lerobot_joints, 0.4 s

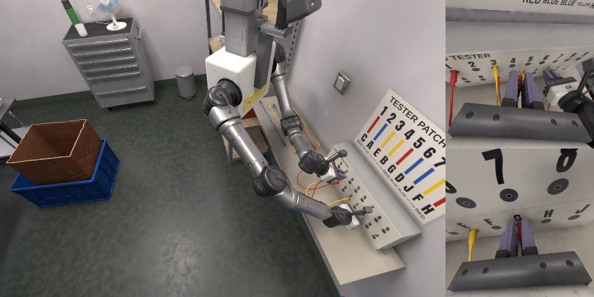R joints 65 21 -99 46 -9 20 -97, 729 -118 67, 56 68 -47, 77 -64 0, 11. L joints 37 -16 -48 77 -44 -98 -110, 582 -64 202, 75 47 -47, 54 -84 0, 11. Torso joints 454. Base. Camera 488 -759 1004, -40 49 -77, 80 61 -3
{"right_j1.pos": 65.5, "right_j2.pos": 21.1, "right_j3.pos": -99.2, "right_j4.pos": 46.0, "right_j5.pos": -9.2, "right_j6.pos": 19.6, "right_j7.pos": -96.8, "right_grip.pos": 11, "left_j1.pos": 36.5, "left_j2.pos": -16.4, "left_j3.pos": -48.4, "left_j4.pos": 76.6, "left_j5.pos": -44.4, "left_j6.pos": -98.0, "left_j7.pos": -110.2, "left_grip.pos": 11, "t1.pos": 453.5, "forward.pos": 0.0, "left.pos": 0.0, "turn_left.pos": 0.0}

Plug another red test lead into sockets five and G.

{"right_j1.pos": 65.5, "right_j2.pos": 21.0, "right_j3.pos": -99.1, "right_j4.pos": 45.9, "right_j5.pos": -9.2, "right_j6.pos": 19.6, "right_j7.pos": -96.8, "right_grip.pos": 22, "left_j1.pos": 36.5, "left_j2.pos": -16.3, "left_j3.pos": -48.4, "left_j4.pos": 76.6, "left_j5.pos": -44.4, "left_j6.pos": -98.0, "left_j7.pos": -110.2, "left_grip.pos": 0, "t1.pos": 453.5, "forward.pos": 0.0, "left.pos": 0.0, "turn_left.pos": 0.0}
